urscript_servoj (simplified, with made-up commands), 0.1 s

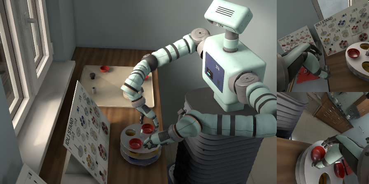R joints 80 13 -54 65 128 -100 -36, 460 103 127, 0 0 -100, -61 79 0, 61, tips 13 2 104, 18 76 105, 3 76 105. L joints 81 100 -76 112 106 -43 51, 515 329 232, 1 -35 -94, -100 1 -2, 26, tips 13 -13 91, 13 -66 92, 6 -37 63. Torso joints 222. Base. Camera 841 1094 1070, -25 -77 -58, -96 28 5
right: servoj([1.3952, 0.2291, -0.9396, 1.1352, 2.2423, -1.7434, -0.6225])
right: rq_move(61)
right: set_thumb([0.013, 0.002, 0.104])
right: set_index([0.018, 0.076, 0.105])
right: set_middle([0.003, 0.076, 0.105])
left: servoj([1.4133, 1.7468, -1.3221, 1.9626, 1.8559, -0.7508, 0.8966])
left: rq_move(171)
left: set_thumb([0.013, -0.013, 0.091])
left: set_index([0.013, -0.066, 0.092])
left: set_middle([0.006, -0.037, 0.063])
set_torso([0.222])
set_base([0.000, 0.000, 0.0000])

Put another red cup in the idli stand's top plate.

right: servoj([1.3871, 0.3042, -0.9310, 1.2362, 2.2418, -1.7200, -0.5395])
right: rq_move(48)
right: set_thumb([0.013, 0.000, 0.104])
right: set_index([0.018, 0.078, 0.105])
right: set_middle([0.004, 0.079, 0.105])
left: servoj([1.4145, 1.7460, -1.3218, 1.9639, 1.8532, -0.7528, 0.9011])
left: rq_move(172)
set_base([0.000, 0.000, 0.0002])
